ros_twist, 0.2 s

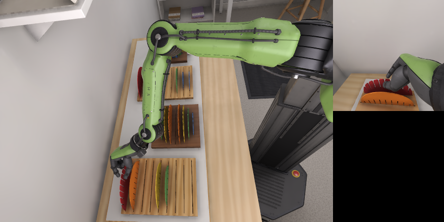R 436 -591 127, 61 8 -79, 17 -98 3, 5, tips 15 32 125, 16 61 126, 6 43 74, -10 40 66. Base. Camera 496 -265 843, -43 -33 -84, -40 90 -15

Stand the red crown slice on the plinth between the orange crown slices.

twist: {linear: {x: 0.000, y: -0.004, z: -0.008}, angular: {x: 0.09, y: -0.01, z: 0.03}}
gripper: {position: 0.005}
thumb: {thumb_x: 0.000, thumb_y: 0.000, thumb_z: 0.000}
index: {index_x: 0.000, index_y: 0.000, index_z: 0.000}
middle: {middle_x: 0.000, middle_y: 0.000, middle_z: 0.000}
ring: {ring_x: 0.000, ring_y: 0.000, ring_z: 0.000}
cmd_vel: {linear: {x: 0.000, y: 0.000}, angular: {z: 0.00}}
